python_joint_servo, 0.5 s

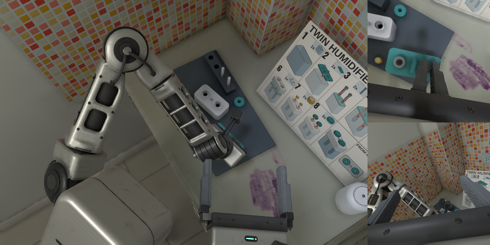R joints 79 12 -33 122 -118 71 41, 364 80 544, 40 91 -10, 89 -41 -17, 110. L joints -54 142 36 124 -113 57 110, 443 227 144, 43 17 -89, 37 -93 0, 8. Torso joints 471. Base. Camera 258 -7 1108, 8 34 -94, 93 -36 -5
right.servo_j([1.387, 0.211, -0.578, 2.126, -2.067, 1.246, 0.709])
right.gripper.move(0.110)
left.servo_j([-0.936, 2.473, 0.631, 2.169, -1.971, 0.992, 1.920])
left.gripper.move(0.008)
torso.move(0.471)
base.move(0.000, 0.000, 0.000)

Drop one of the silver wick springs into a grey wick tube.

left.servo_j([-0.974, 2.484, 0.626, 2.157, -2.012, 0.981, 1.951])
left.gripper.move(0.005)
